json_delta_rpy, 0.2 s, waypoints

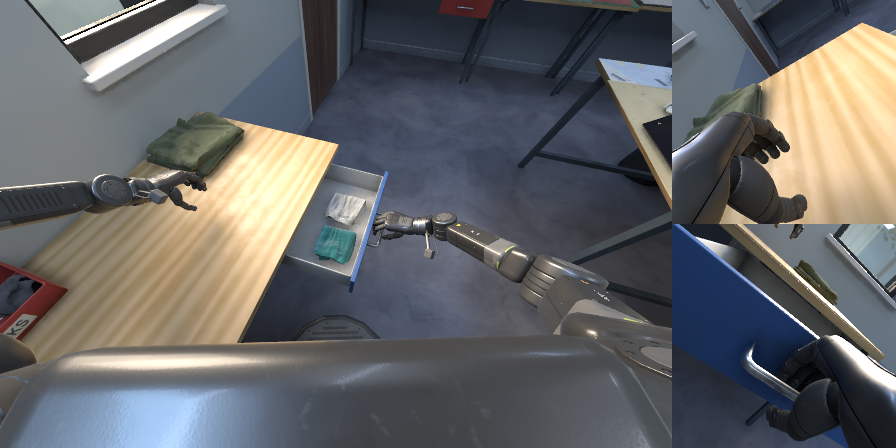R 455 -177 700, 15 38 -91, 33 85 41, 24, tips 15 27 125, 21 67 126, 4 64 125, -13 67 122, -27 70 109. L 495 406 889, 14 -16 -98, -96 20 -17, 52, tips 15 -13 124, 21 -80 125, 4 -80 125, -13 -80 121, -27 -83 109. Base. Head -1 58. Camera 63 -3 1425, 52 -1 -85, -3 -100 0

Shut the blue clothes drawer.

{"right": {"position": {"x": 0.2, "y": 5.2, "z": -2.1}, "rotation": {"roll": -0.8, "pitch": 0.5, "yaw": 0.4}, "grip": 0.14, "thumb": {"thumb_x": 0.0, "thumb_y": 5.4, "thumb_z": 0.0}, "index": {"index_x": 0.0, "index_y": -5.3, "index_z": 0.0}, "middle": {"middle_x": 0.0, "middle_y": -5.0, "middle_z": 0.0}, "ring": {"ring_x": 0.0, "ring_y": -4.5, "ring_z": 0.0}, "little": {"little_x": 0.0, "little_y": -4.5, "little_z": 0.0}}, "left": {"position": {"x": 0.4, "y": 0.4, "z": -0.4}, "rotation": {"roll": -0.1, "pitch": 0.1, "yaw": 0.0}, "grip": 0.55, "thumb": {"thumb_x": -0.2, "thumb_y": 0.2, "thumb_z": 0.0}, "index": {"index_x": 0.0, "index_y": -0.2, "index_z": 0.0}, "middle": {"middle_x": 0.0, "middle_y": -0.1, "middle_z": 0.0}, "ring": {"ring_x": 0.0, "ring_y": -0.2, "ring_z": 0.0}, "little": {"little_x": 0.0, "little_y": -0.2, "little_z": 0.0}}, "base": {"forward": 0.1, "left": 0.1, "turn_left": 0.0}}
